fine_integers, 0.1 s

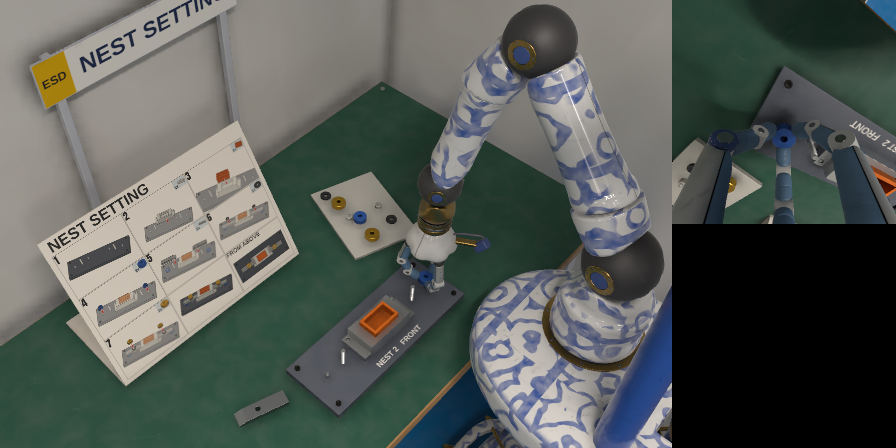R 374 16 49, 1 0 -100, -1 100 0, 21, tips 0 -18 146, 16 10 146, -17 9 146. Base. Camera -119 784 1214, 45 -48 -75, -73 -68 0
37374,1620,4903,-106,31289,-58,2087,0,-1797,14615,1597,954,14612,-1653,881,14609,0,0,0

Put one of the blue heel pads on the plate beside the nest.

37339,1615,4822,-102,31281,-61,592,0,-199,13832,-309,-212,13473,280,-373,13408,11,-9,-2
